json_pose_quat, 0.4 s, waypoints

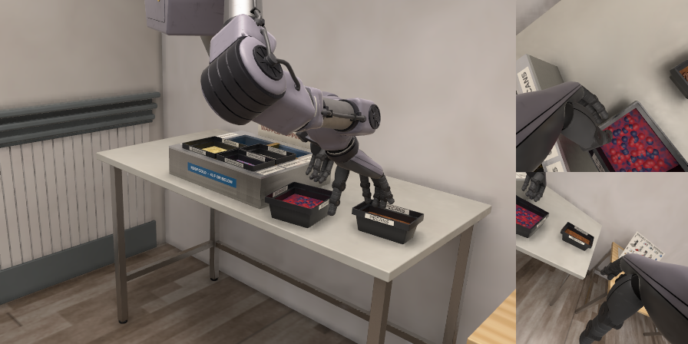R 269 -281 1014, 0 0 -100, 97 25 0, 96, tips 15 -12 123, 26 105 124, 5 106 125, -16 106 122, -40 102 103. L 444 205 902, -54 -37 -76, -62 -44 65, 21, tips 15 -29 124, 22 -65 126, 5 -65 125, -12 -65 122, -32 -66 110. Base. Camera -307 -1183 1427, 35 88 -31, 93 -36 4
{"right": {"position": [0.269, -0.281, 1.014], "rotation": [0.001, 0.613, 0.790, -0.002], "gripper": 0.096, "thumb": [0.015, -0.012, 0.123], "index": [0.026, 0.105, 0.124], "middle": [0.005, 0.106, 0.125], "ring": [-0.016, 0.106, 0.122], "little": [-0.040, 0.102, 0.103]}, "left": {"position": [0.444, 0.205, 0.902], "rotation": [0.308, 0.832, -0.432, -0.162], "gripper": 0.021, "thumb": [0.015, -0.029, 0.124], "index": [0.022, -0.065, 0.126], "middle": [0.005, -0.065, 0.125], "ring": [-0.012, -0.065, 0.122], "little": [-0.032, -0.066, 0.110]}, "base": [0.000, 0.000, 0.000]}

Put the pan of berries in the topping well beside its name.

{"right": {"position": [0.270, -0.280, 1.015]}, "left": {"position": [0.443, 0.203, 0.900], "rotation": [0.306, 0.828, -0.441, -0.164], "gripper": 0.020, "thumb": [0.015, -0.030, 0.124], "index": [0.022, -0.064, 0.126], "ring": [-0.012, -0.065, 0.121], "little": [-0.032, -0.065, 0.110]}}
